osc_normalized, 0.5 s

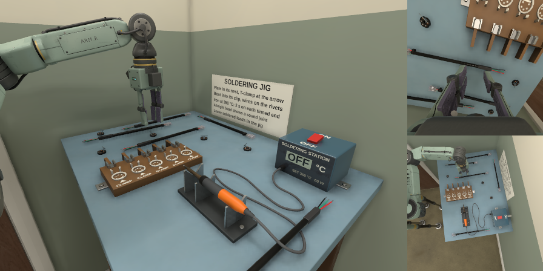R 518 357 87, 0 -1 -100, -86 -51 0, 36. Base. Camera 439 -280 283, 34 86 -38, 93 -37 0

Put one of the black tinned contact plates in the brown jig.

[0.008, 0.334, -0.213, -0.002, 0.004, -0.418, 0.40, 0.000, 0.000, 0.000]
